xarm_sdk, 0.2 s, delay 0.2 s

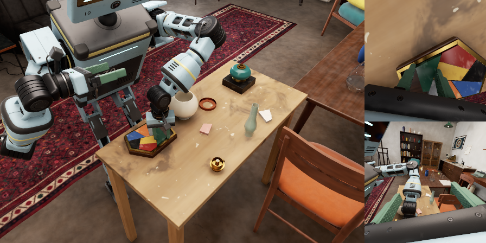R 470 -167 1260, 4 100 -7, 94 -2 34, 110. L 414 14 824, 0 0 -100, -51 -86 0, 43. Base. Camera 1126 -442 1725, -56 45 -70, 62 78 0
right.set_servo_cartesian([469.6, -167.3, 1259.6, 101.2, -69.8, 167.0])
right.set_gripper_position(850)
left.set_servo_cartesian([413.6, 14.2, 824.0, 179.9, 0.1, -30.7])
left.set_gripper_position(332)
base.move(0.0, 0.0, 0.0)

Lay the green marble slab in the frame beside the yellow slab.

right.set_servo_cartesian([469.5, -167.3, 1259.8, 101.2, -69.8, 167.0])
left.set_servo_cartesian([416.0, 11.3, 824.3, 179.9, 0.2, -30.7])
left.set_gripper_position(448)
